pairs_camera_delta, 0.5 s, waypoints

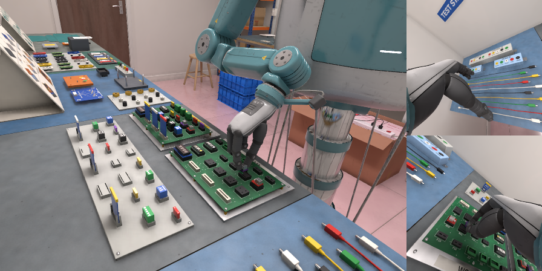R 85 59 562, -6 92 38, -88 13 -46, 0, tips 15 36 124, 16 56 126, 7 45 63. L 301 -38 212, -5 88 47, 40 -41 82, 96, tips 15 12 123, 21 -106 124, 4 -106 125. Base. Camera 356, 5 -88 -47

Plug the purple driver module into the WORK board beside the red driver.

R: position x=+6 y=+4 z=+1 rotation rx=+0.0 ry=+0.0 rz=-0.2 thumb thumb_x=+1 thumb_y=+10 thumb_z=-3 index index_x=+2 index_y=-10 index_z=-3 middle middle_x=+0 middle_y=+0 middle_z=+0 | base forward=+0 left=+0 turn_left=+0.0
